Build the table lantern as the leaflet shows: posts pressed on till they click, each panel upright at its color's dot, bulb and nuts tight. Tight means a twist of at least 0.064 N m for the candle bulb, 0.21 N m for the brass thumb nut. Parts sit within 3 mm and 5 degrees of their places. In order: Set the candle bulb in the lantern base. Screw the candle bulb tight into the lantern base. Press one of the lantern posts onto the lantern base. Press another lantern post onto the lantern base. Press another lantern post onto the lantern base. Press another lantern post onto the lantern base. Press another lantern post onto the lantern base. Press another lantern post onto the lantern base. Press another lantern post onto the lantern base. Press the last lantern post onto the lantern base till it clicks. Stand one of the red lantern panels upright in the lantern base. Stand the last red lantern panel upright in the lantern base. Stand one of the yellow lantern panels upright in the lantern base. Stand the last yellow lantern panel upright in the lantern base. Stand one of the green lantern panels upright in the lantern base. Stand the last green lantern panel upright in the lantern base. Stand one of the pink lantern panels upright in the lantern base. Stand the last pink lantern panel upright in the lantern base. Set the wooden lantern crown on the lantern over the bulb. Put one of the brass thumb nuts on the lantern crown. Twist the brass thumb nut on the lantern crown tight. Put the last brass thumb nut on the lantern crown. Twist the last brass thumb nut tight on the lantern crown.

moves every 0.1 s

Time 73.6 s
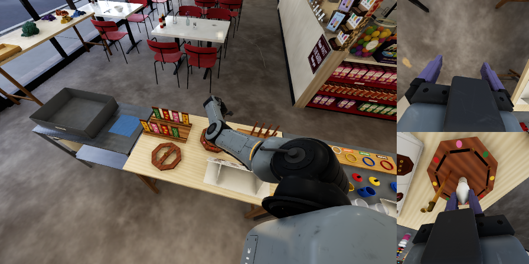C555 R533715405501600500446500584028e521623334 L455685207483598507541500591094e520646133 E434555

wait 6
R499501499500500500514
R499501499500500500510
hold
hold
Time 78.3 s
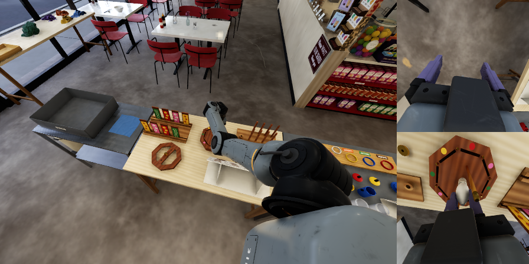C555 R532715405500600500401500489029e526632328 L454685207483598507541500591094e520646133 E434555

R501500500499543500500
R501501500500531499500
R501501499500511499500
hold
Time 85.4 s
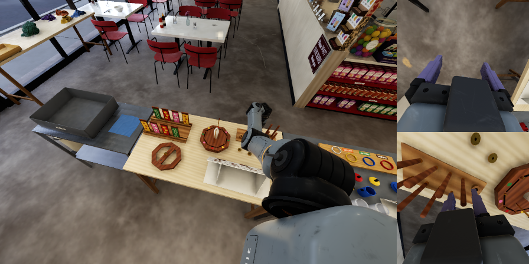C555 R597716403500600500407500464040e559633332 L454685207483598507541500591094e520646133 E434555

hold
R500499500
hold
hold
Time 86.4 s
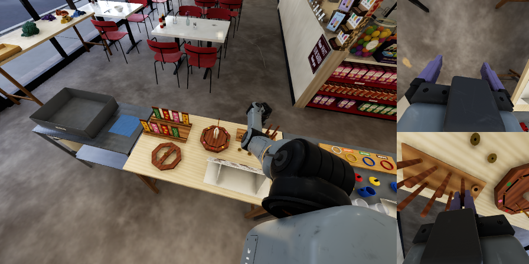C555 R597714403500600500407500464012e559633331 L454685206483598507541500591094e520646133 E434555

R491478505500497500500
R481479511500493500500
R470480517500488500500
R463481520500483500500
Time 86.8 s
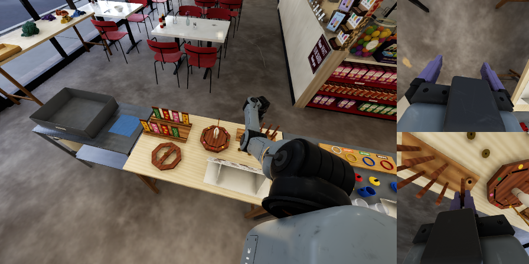C555 R589705408500600500411501454012e557633332 L454685207483598507541500591094e520646133 E434555

R460483521500481500500
R459485521500481501500e490494507
R457486519500482501500
R456487517500482500500
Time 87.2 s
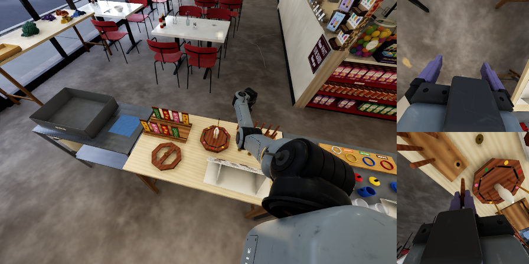C555 R571698417500600500428500431012e552631335 L455685207483598507541500591094e520646133 E434555

R455488515500481500500
R455488514500481501500
R454490510500481501500
R452492506500482500500
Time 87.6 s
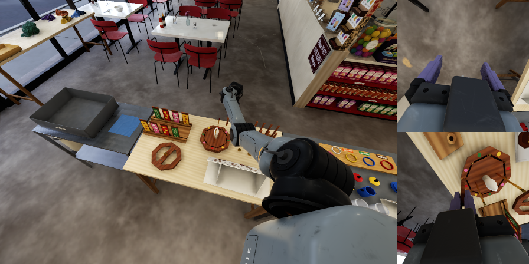C555 R551692423500600500451500413012e545628338 L454685207483598507541500591094e520646133 E434555

R451495500500481500500
R452498495500481501500
R454502489500482501500
R456506482500482500500
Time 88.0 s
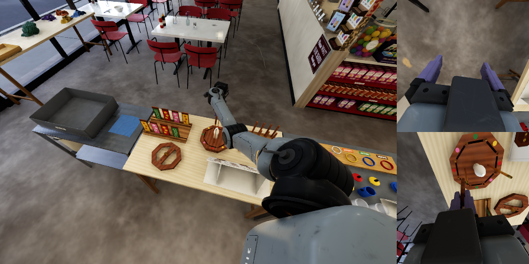C555 R529691421500600500478500402012e537629335 L454685207483598507541500591094e520646133 E434555

R460511475500481500500
R465515471500482500500
R472518468500485501500
R478519469499489501500
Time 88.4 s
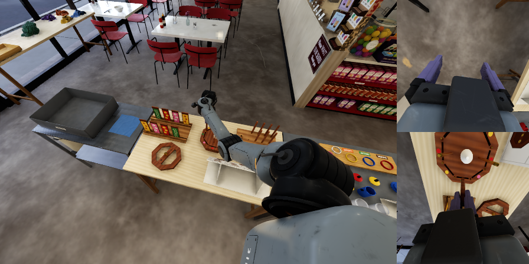C555 R513697409500600501505501400012e534637324 L454685207483598507541500591094e520646133 E434555

R487518479499494500500
R495515491
R499508498
hold
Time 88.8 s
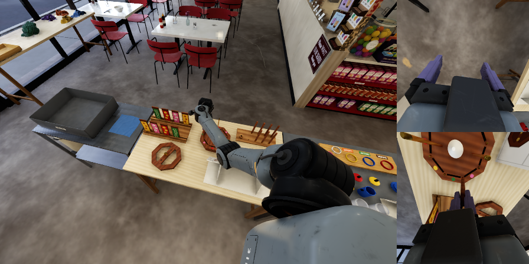C555 R510704403500600500510500401012e532640320 L454685207483598507541500591094e520646133 E434555

R500500500
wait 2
R500502500
R499505500
R499507500
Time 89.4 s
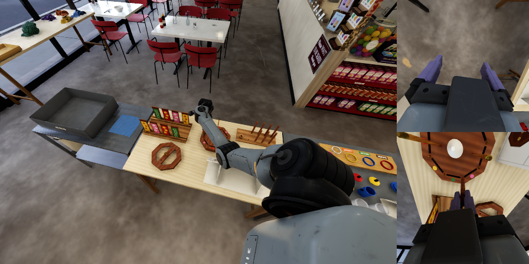C555 R510705403500600500510500401012e531640320 L454685207483598507541500591094e520646133 E434555

R499509501
R500512500
R500513500
R500509500
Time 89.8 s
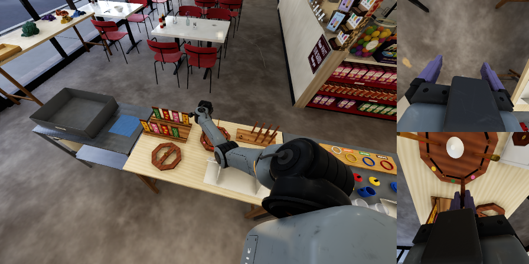C555 R509709403500600499510499401012e530639320 L454685207483598508541500591094e520646133 E434555

hold
hold
R500503499
R500500499
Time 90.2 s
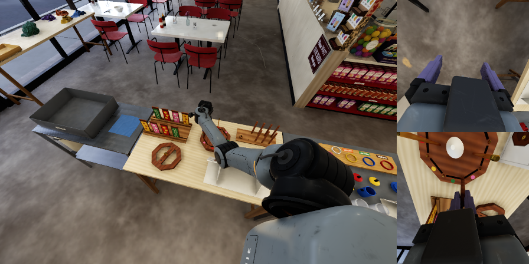C555 R510709403500600500510500401012e530639320 L454685206483598507541500591094e520646133 E434555

R500499499
hold
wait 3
R500499500500500500520
hold
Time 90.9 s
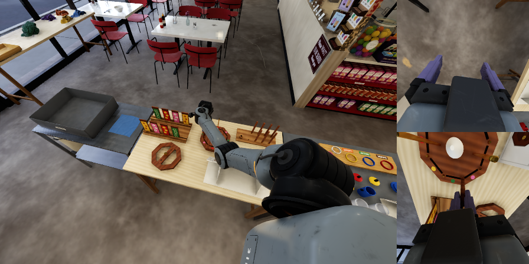C555 R510709403500600500510500401012e530639319 L454685207483598507541500591094e520646133 E434555

hold
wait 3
R500500500
hold
hold
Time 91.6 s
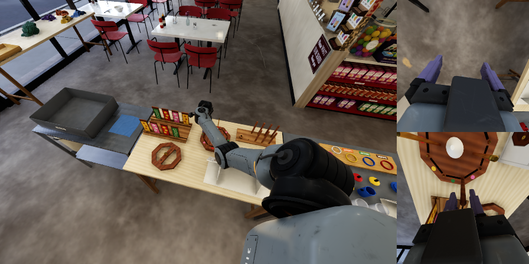C555 R510709403500600500510500401032e530639320 L454685207483598507541500591094e520646133 E434555

R500489500
R501478500
R502475501
R505478501
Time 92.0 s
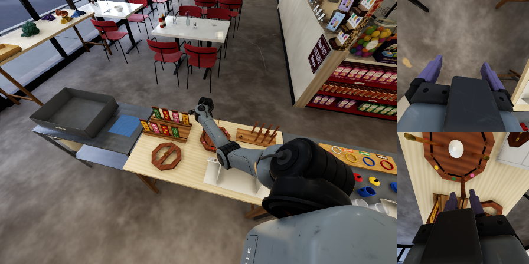C555 R510701403500600500510500401032e533640320 L454685207483598507541500591094e520646133 E434555

R519485502
R534493504
R546499504
R551501505
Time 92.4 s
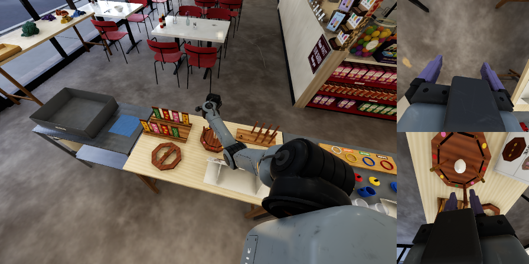C555 R523697404500600500510500401032e541642320 L454685207483598507541500591094e520646133 E434555

R553504504
R553505502
R553507500
R553507500
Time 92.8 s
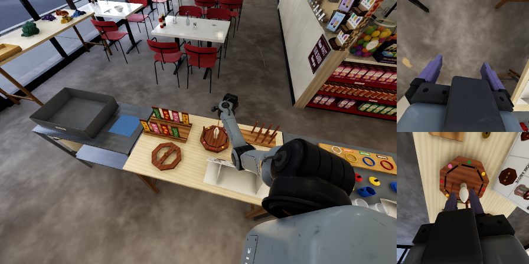C555 R547699405499600500510500401032e549643318 L454685207483598508541500591094e520646133 E434555

R553507499
R553507497
R553506496
R553504496
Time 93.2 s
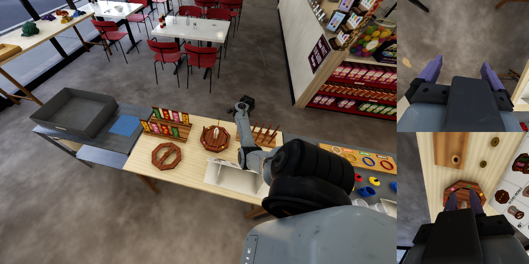C555 R571702404499600500510500401032e556643318 L454685206483598508541500591094e520646133 E434555

R553501496
R553500495
R553499494
R552500494
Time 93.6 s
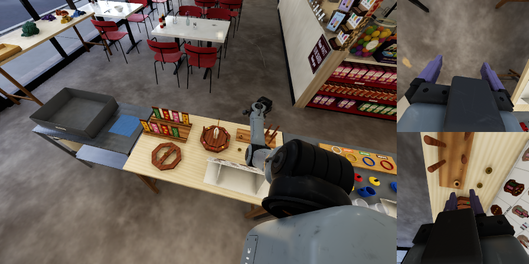C555 R595702402499600500510500401032e563642319 L454685207483598508541500591094e520646133 E434555

R543503496
R531509497
R516518498e506497502
R505525499
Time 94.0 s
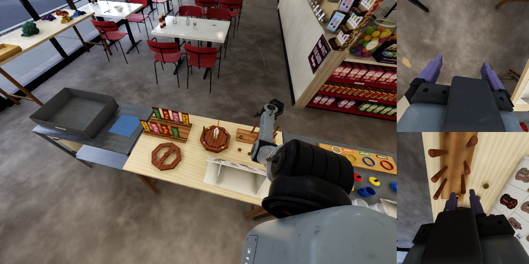C555 R609707400499600500510500401032e568639322 L455685207483598508541500591094e520646133 E434555

R501526499
R499522501
R499513500
R500504500
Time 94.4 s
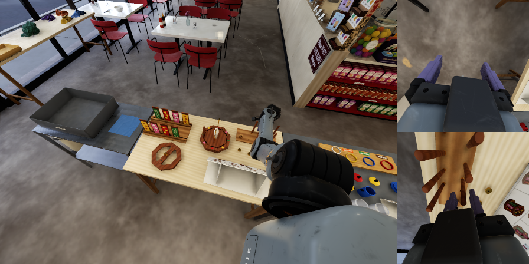C555 R609716400499600500510500401032e568638324 L454685207483598508541500591094e520646133 E434555

hold
R500500500
R500500500500500500468
hold
hold
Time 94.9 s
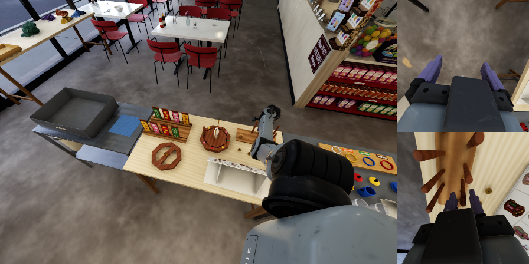C555 R609716400499600500510500401032e568638324 L454685207483598507541500591094e520646133 E434555

hold
hold
hold
hold
hold
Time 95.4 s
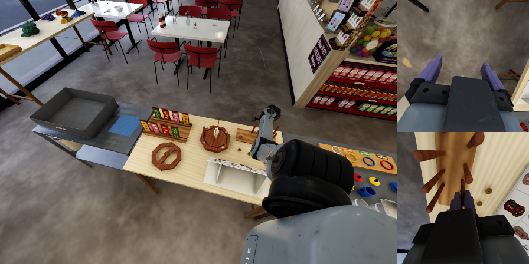C555 R609716400499600500510500401011e568638324 L454685207483598507541500591094e520646133 E434555

R500490500
R499480500
R491475503
R481475506
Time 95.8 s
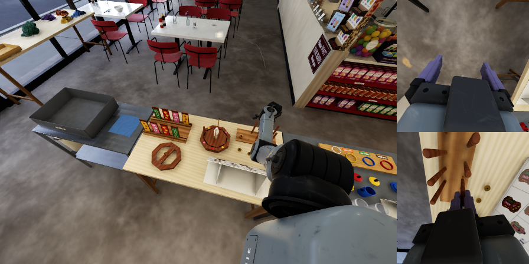C555 R608709400500600500510500401011e568639322 L455685206483598507541500591094e520646133 E434555

R467478509
R455483509
R449489505
R447493499500500500500
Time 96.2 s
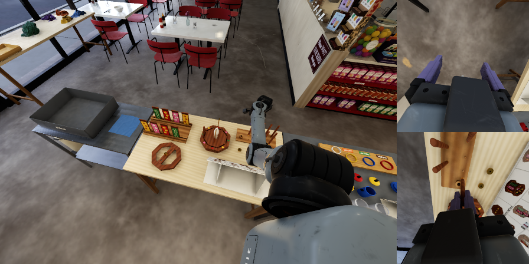C555 R589701404500600500510500401011e562642320 L454685207483598507541500591094e520646133 E434555

R448498490
R450501482
R453503475
R456503472
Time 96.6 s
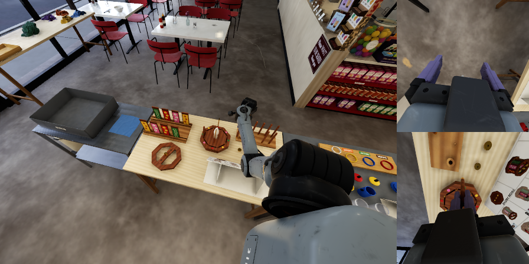C555 R567700397500600500510500401011e557647309 L454685207483598507541500591094e520646133 E434555

R456503470
R455502471
R452500477
R450499485
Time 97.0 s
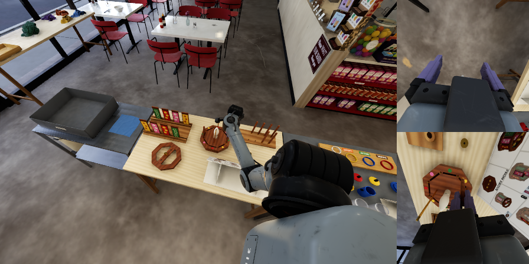C555 R546701385500600500510500401011e556651299 L454685206483598507541500591094e520646133 E434555

R448498495
R448498502
R453499508
R462502511
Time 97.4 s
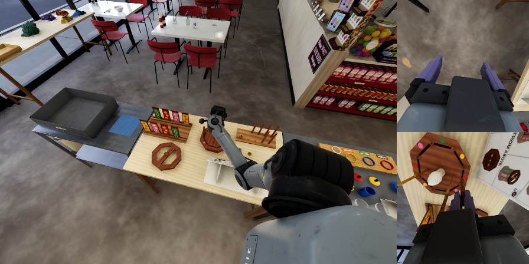C555 R524700385500600500510500401011e550650303 L454685207483598507541500591094e520646133 E434555

R477507508
R490511504
R498509500
hold
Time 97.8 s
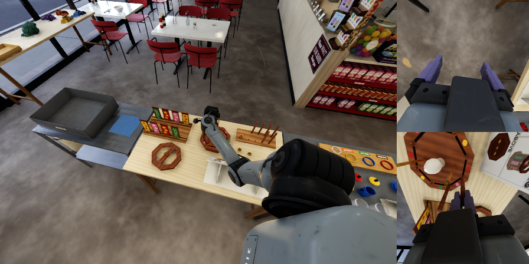C555 R518704387500600500510500401011e544649305 L454685206483598507541500591094e520646133 E434555

hold
hold
R501502501
R501504501
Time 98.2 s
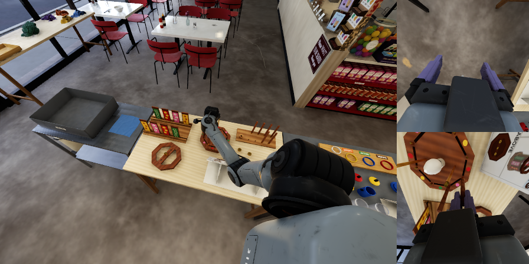C555 R518705387500600500510500401011e544649305 L454685207483598507541500591094e520646133 E434555

R500506501
R500509500
R500512500
R500513501
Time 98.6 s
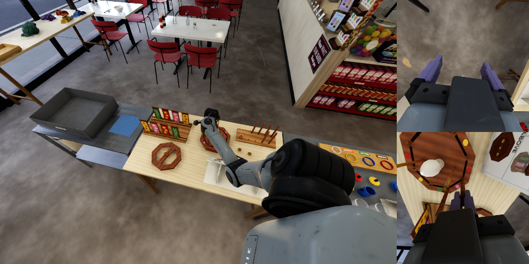C555 R518709388500600500510500401012e541649304 L454685207483598507541500591094e520646133 E434555

R500508500
hold
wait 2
R501502500
R501499500
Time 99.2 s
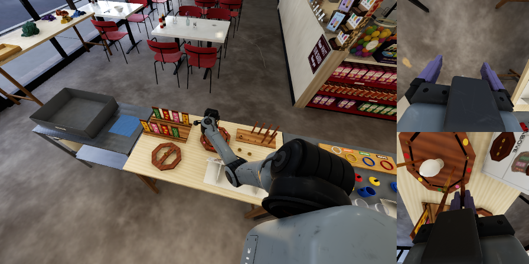C555 R518709388500600500510500401012e541649304 L454685207483598507541500591094e520646133 E434555

R500499500
hold
hold
hold
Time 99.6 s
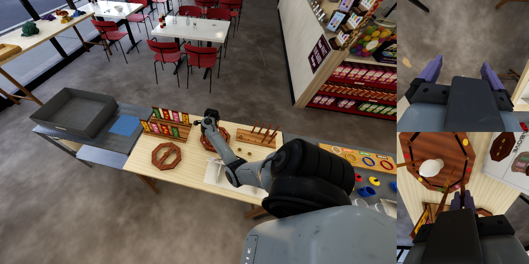C555 R518709387500600500510500401012e541649304 L454685206483598507541500591094e520646133 E434555

R500499500500500500520
hold
hold
hold
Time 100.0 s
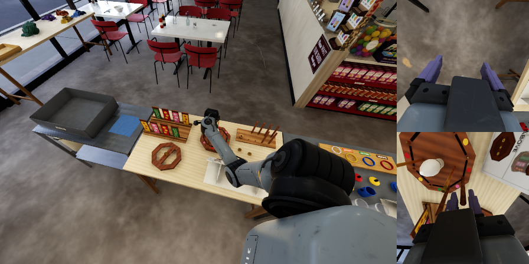C555 R518709388500600500510500401032e541649304 L454685207483598507541500591094e520646133 E434555

hold
hold
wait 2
R500489501
R501478501
